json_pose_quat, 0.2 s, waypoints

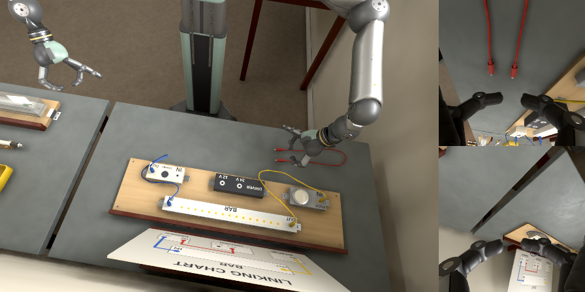R 477 -346 1064, 44 31 -84, -69 72 -10, 22, tips 0 -21 129, 23 103 129, 0 19 131, -23 103 129. L 512 445 934, 1 -42 -91, 98 18 -7, 23, tips 0 21 129, 23 -103 129, 0 -19 131, -23 -103 129. Base. Camera 937 195 1722, -46 -2 -89, -16 99 6
{"right": {"position": [0.477, -0.346, 1.064], "rotation": [0.276, -0.372, 0.884, 0.061], "gripper": 0.022, "thumb": [0.000, -0.021, 0.129], "index": [0.023, 0.103, 0.129], "middle": [0.000, 0.019, 0.131], "ring": [-0.023, 0.103, 0.129]}, "left": {"position": [0.512, 0.445, 0.934], "rotation": [0.142, 0.618, 0.756, -0.163], "gripper": 0.023, "thumb": [0.000, 0.021, 0.129], "index": [0.023, -0.103, 0.129], "middle": [0.000, -0.019, 0.131], "ring": [-0.023, -0.103, 0.129]}, "base": [0.000, 0.000, 0.000]}

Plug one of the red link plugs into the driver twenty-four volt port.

{"right": {"rotation": [0.276, -0.372, 0.884, 0.062], "gripper": 0.023, "ring": [-0.023, 0.102, 0.129]}, "left": {"position": [0.511, 0.445, 0.915], "rotation": [0.140, 0.634, 0.743, -0.162], "index": [0.023, -0.102, 0.129], "ring": [-0.023, -0.102, 0.130]}}
